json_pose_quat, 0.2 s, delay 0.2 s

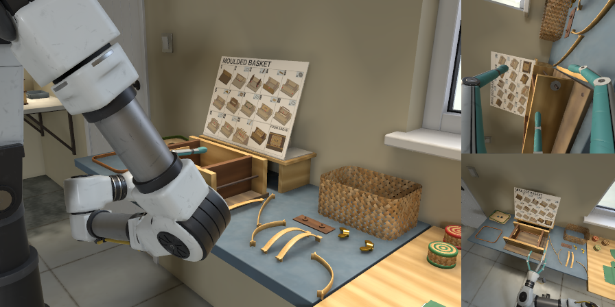R 487 33 125, 99 -14 -10, -5 34 -94, 148, tips 0 -80 200, 70 41 200, -70 40 200. Base. Camera -170 -720 483, 69 66 -28, 69 -72 0
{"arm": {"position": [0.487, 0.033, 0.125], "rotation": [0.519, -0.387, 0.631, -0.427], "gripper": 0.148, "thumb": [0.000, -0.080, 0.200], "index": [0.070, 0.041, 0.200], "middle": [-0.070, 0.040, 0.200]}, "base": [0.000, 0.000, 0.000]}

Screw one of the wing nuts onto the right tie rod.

{"arm": {"position": [0.493, 0.012, 0.149], "rotation": [0.549, -0.248, 0.735, -0.312], "gripper": 0.116, "thumb": [0.000, -0.062, 0.200], "index": [0.055, 0.032, 0.200], "middle": [-0.055, 0.032, 0.200]}}
